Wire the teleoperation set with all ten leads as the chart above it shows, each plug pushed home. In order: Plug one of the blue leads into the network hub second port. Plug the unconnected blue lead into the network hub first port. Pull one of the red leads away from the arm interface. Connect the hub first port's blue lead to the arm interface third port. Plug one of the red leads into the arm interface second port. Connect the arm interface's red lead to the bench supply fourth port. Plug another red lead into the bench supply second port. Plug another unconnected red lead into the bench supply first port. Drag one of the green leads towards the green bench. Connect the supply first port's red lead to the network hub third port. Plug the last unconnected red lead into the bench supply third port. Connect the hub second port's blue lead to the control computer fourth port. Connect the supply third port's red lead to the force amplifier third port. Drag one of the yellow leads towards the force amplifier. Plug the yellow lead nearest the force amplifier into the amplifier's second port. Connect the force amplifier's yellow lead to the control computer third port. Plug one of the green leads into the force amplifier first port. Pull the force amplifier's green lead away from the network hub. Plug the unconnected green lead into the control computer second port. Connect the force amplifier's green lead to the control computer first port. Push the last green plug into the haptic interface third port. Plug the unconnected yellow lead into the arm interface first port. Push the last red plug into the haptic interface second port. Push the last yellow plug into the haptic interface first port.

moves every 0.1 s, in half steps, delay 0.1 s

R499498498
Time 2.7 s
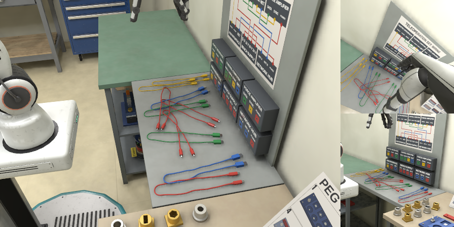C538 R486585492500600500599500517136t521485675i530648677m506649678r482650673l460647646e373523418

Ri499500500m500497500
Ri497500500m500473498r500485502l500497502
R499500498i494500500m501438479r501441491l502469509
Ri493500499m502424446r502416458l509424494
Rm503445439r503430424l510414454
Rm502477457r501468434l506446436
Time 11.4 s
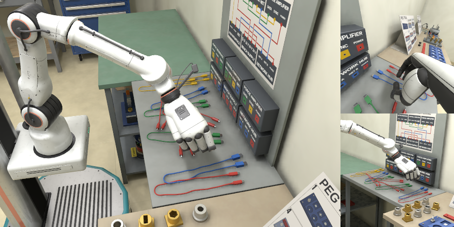C538 R525670426537592514535500406006t524546655i525587657m509561605r486557594l470555585e390580467

R527514497497470499500t500492500i499508500
R533516495497466499500
R533512497498466496500
R530512498498468494500
R529512496498470494500
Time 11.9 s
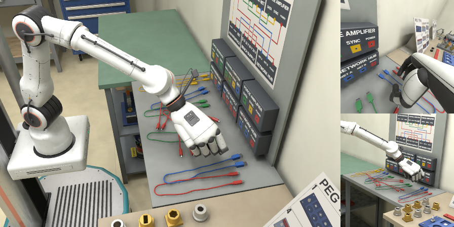C538 R531674426533592521556499417018t524539655i524594657m509561605r486557594l470555585e395581464

R528510494498470496500
R526510495498470496500
R527508497498472494500
R525508498498472496500
R523512497498472496500
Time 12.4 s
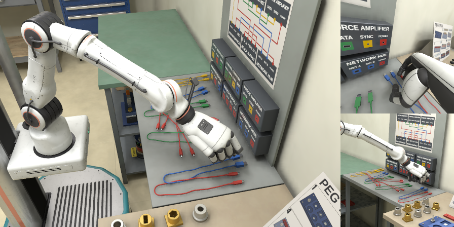C538 R539677426528592528577495437018t524538655i524595657m509561605r486557594l470555585e402584459

R521528498498478496500
R517538499498486496500
R509526501
R502504499501498497500
R498496501
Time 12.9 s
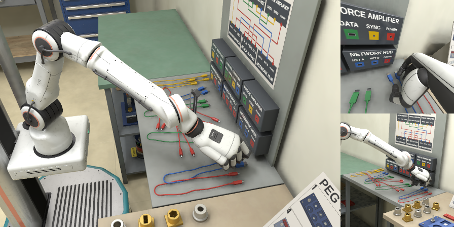C538 R544684426524592530587493451018t524538655i524595657m509561606r486557594l470555585e410589454

hold
hold
hold
R496496502
hold
hold
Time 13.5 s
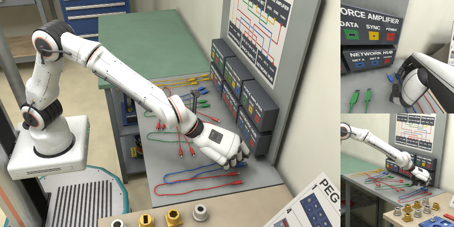C538 R544684426524592531587493452018t524538655i524595657m509561605r486557594l470555585e410588454

hold
R519504509t500501500i500499500
R538514518501502497500
R539522520
R528522514
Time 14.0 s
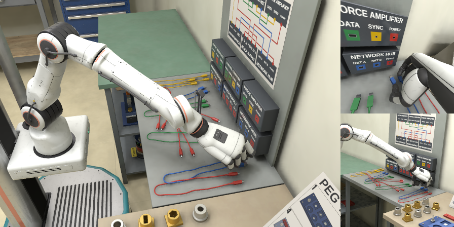C538 R550686428525592531587493451017t524539655i524594657m509561605r486557594l470555585e413590454

R514524507
R503528503
R498524501
R498520501
hold
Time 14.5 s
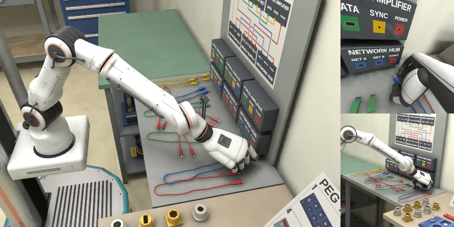C538 R553693430526591531587493451017t525539654i524594657m509561605r486557594l470555585e418593453

hold
Rt498500501
hold
Rt497500501
hold
hold
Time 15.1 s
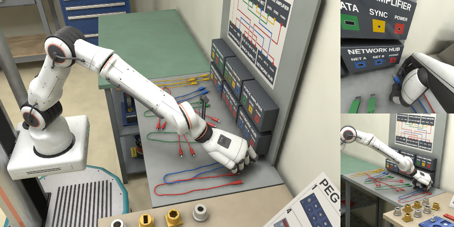C538 R552693430525591531587493451016t526540654i524594657m509561605r486557594l470555585e418593453

R499510503t498504502i500495500
R498508505t499504501
Ri500495500
Ri501495500
Rt499501501i501495500
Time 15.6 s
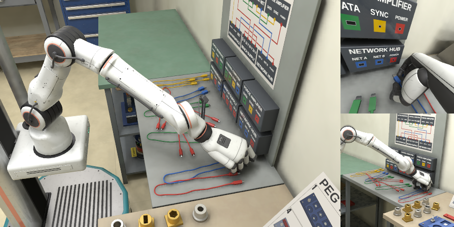C538 R552693430526591531587493451010t526544654i525589657m509561605r486557594l470555585e418593454

R499508503t499501501i501494499
Rt499502501i500494499
Rt498503501i500495500
Rt499500500i500498499
Rt499505499i501495497m500501497r500500497l500501497
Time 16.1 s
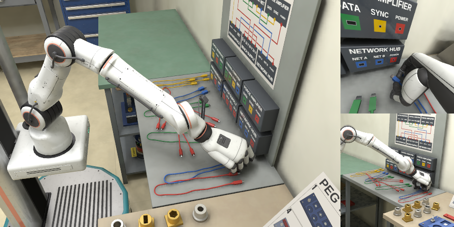C538 R552693430526591531587493451005t525546654i525583657m509561605r486557594l470555585e418593454

Rt500510496i502490494m500499495r500500496l501500496
Rt500511496i502490494m500500495r500500496l501501496
Rt500511497i502489495m500500495r500500496l501501496
Rm500500495r500500496l501501496
R498500501t502516495i503485493m500500496r500501496
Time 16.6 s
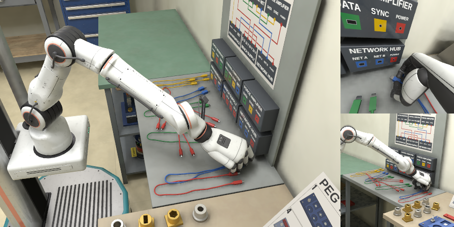C538 R552694430526591531587492451001t525548652i526580655m509562598r486557588l470557579e418593454

R498488501t502522491i504480489m500500496r500501496l500501497
R496474502i504480488m500500496r500501496l500501497
R494466501500504500500i504479489m500500496r499501496l500501497
R489468500500510500500t503516493i503483491m500500496r499501496l500501497
R486474502501516502500t503513495i503486493m500501496r500501496l500501497
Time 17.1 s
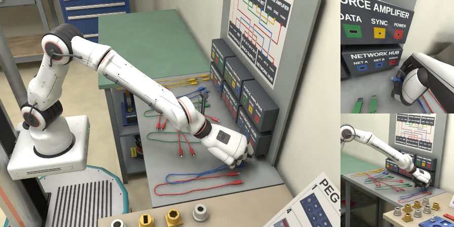C538 R552688430526591531585493448000t524549654i526580657m509561592r486558582l470558574e416592455

R484480503501522502500t503515493i503484491r500502497l500501498
R484478503501524502500t504518491i504482489m500502499l500501499
R482478503501522502500t504521490i504480488r499502500
R481476502498522501500t504523489i505478486
R481478502499524503500t504524488i505477485
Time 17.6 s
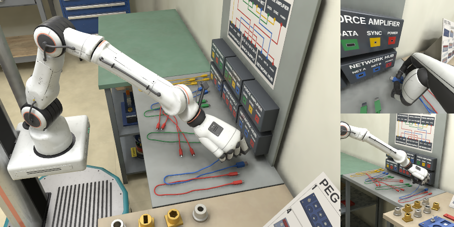C538 R548683431531591526573494432001t524549654i526580657m509564589r486560579l469560572e410588459

R482476503501526502500
R481478506501528502500t505524488
R475478513499530503500
R472478521499534503500
R471484530501536502500
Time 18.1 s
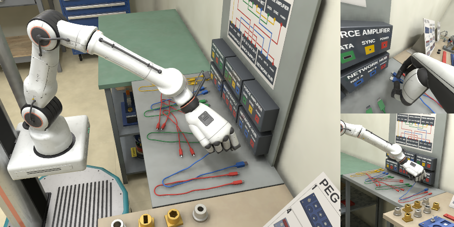C538 R542677432536591518553496415001t524549654i526580657m509564589r486561579l469560572e404584464

R476492536501534502500
R486502539499530503500
R502510536499526503500
R532518528502514504500
R547522519
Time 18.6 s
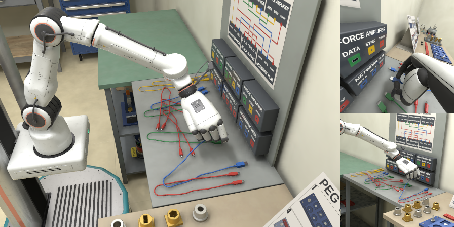C538 R540677441540592508527496404001t524549654i526580657m509564589r486561579l469560572e403584470

R532516508
hold
R497496499499500498500
Rt505520490i504481488m500501499r500501499
Rt505516493i503485492m500501498r500502498l500501499
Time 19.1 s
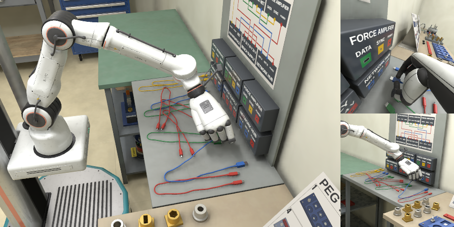C538 R545680443538592508526497404001t524549654i526580657m509564589r486561579l469560572e411587470

Rt504511495i502489494
hold
R497498499m500500501r499500500l501499501
hold
hold
R517498499499502503500
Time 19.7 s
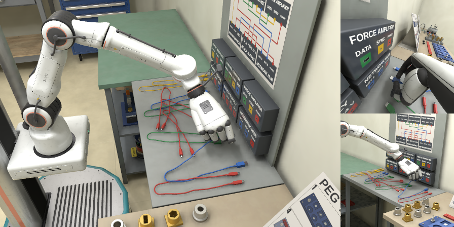C538 R545680443539592508526497404002t525549654i526580657m509565588r485562578l468560571e411587470

R535498500501502506500m500499501r500500501
R538500503t503512495i502488494
R532498504498500501500t503515493i503486492
R521496504t503517492i503484491
R512496502t503513494i503488493m500501499r500500499
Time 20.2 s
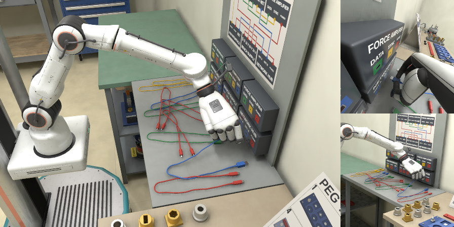C538 R553680443535593507526498403001t525549654i526580657m509564589r485562579l468560572e419592470

Ri502489494
Rt503511495
R498498501m500500501
Ri502490495
hold
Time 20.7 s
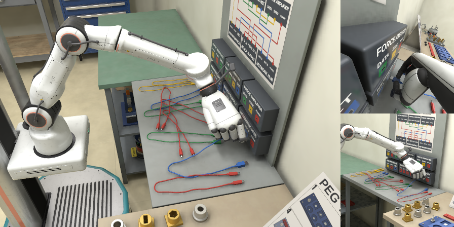C538 R555680444536593507526497403002t526549654i526580657m509565588r485561579l468560572e420592470

R503498501
R508498503
R508498503
R505498502
R505498502t503514494i502487493
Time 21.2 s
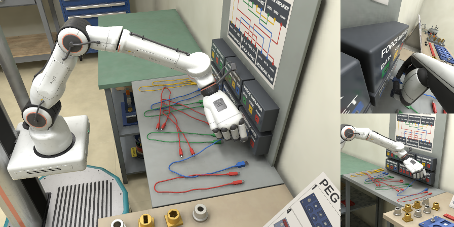C538 R556680444536593507525497403002t526549654i526580657m509565589r485561579l468560572e421593471

Rt504516493i503485492
Rt504519491i504483490
Rt504521490i504481489
Rt504522489i501478486
R501498506t505522488i497476484
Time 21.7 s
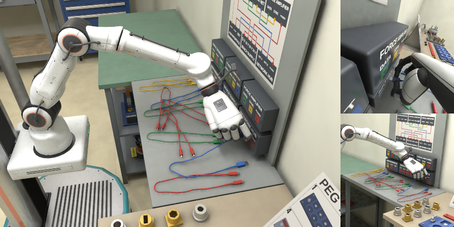C538 R556680443536593507525497403000t525551653i534580657m509565589r485561579l468560572e421593470

R492500501i503476484
R481500497t506523488i504476485
R467500495t505519490i504480488m500500499
R459498491t504515492i503484491m500500497r500501498l500501499
R461496491t503512495i502488494m500500498
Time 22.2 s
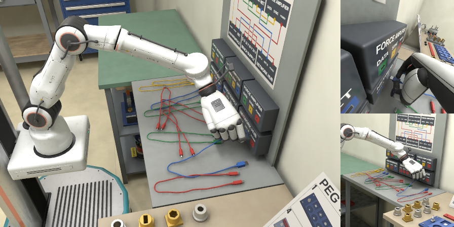C538 R554680444536593507526497403001t526550654i526580657m509565589r485561579l468560572e418591471

R471498493t503514493i503486492r500500499
Rt503517492i503483491m500500501r500500501l501499501
R496498500t503512494i502487493r499500500l501499500
Rt502510495i501489494l501499501
Rm500500501
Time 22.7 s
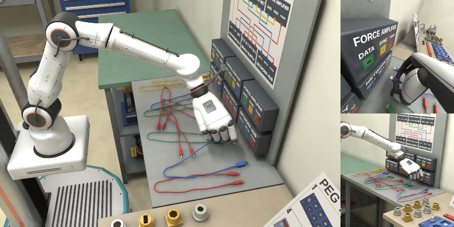C538 R547680442536593507526497403001t526550654i526580657m509565587r486562578l468560571e413589470

Rr500500501
R506498499500502504500
R520498502498506510500
R529500507498504510500t502513495i502488494
R527500508500502504500t503515493i503486492
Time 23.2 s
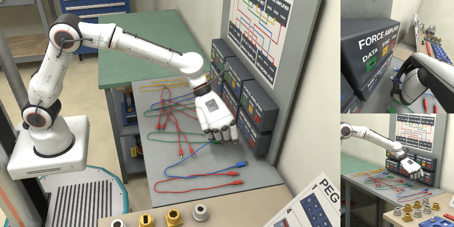C538 R549680442533594505524497403001t526549654i526580657m509565588r485561579l468560572e417591470

R522498506t503518491i503483490
R517496504t503520490i504481489
R512496502t503518491i504483490r500500499
R507498501t503514494i503487493m500500499r500501498l500501499
R505498502t502510495i500489494r500501499
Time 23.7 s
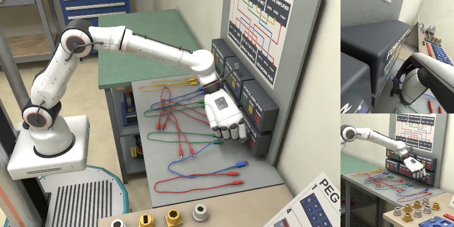C538 R555680444531595505523498403001t527550654i528580657m509565588r485561579l468560572e423595471

R507498501i496488493l501500500
R504498500i500489494m500500501
Rt504513495i502488494r500499501l501499501
Rt504516493i502486492
Rt505518492i503483490
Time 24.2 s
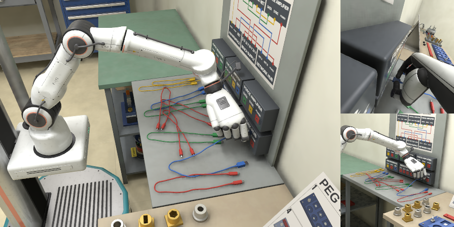C538 R556680444531595505523498403001t525549653i527580657m509565588r486562579l468560571e424595471

Rt505521490i504481488
Rt505521490i503480488
R502498504t504523488i501477485
R502500499i505477486
R502500499t505524487
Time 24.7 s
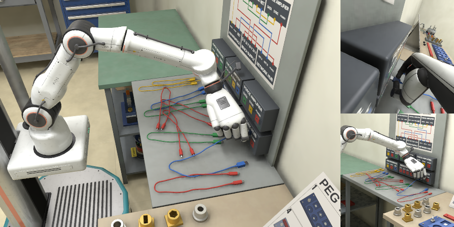C538 R556680444531595505523498403001t526550654i526580657m509565588r486561579l468559572e424595471

R504500500
hold
hold
hold
hold
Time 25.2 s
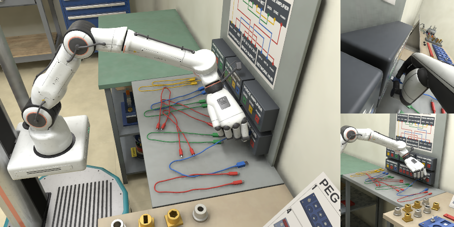C538 R557680445531595505523498403001t526550654i526580657m509565588r486561579l468559572e425596471

R500500500500502500500
R502500499499504498500
R503500501499506498500
R505500502502506499500
R507500501500504500500
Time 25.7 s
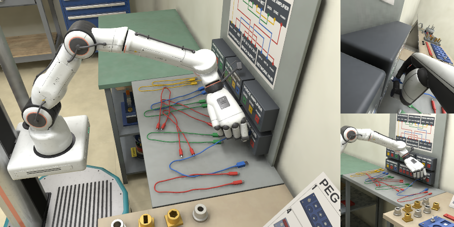C538 R557680445532595504520498402001t526550654i526580657m509565588r486561579l468559572e425596472

R509500501
hold
R509500501
R507500501
hold
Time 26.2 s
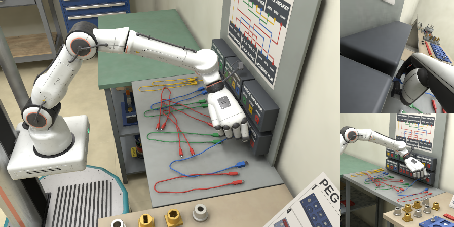C538 R558680445532595504519498402001t525550654i526580658m509565588r486561579l468559572e426597472

hold
R505500502500500500500t503512494i502488493
R503500501t500499500i500499500
Ri500501500
Rt500498500i500502500
R498500501500500500500t501498500i500502500
